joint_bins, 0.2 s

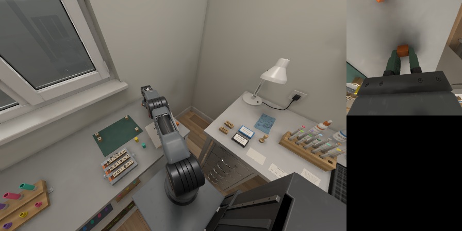R joints 21 74 43 0 63 -23, 644 -230 25, 0 0 -100, 3 -100 0, 23. Torso joints 477. Base. Camera -3 113 742, 48 -45 -75, -69 -73 0

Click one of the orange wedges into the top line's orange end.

128 124 130 128 129 128 38 128 128 128 128
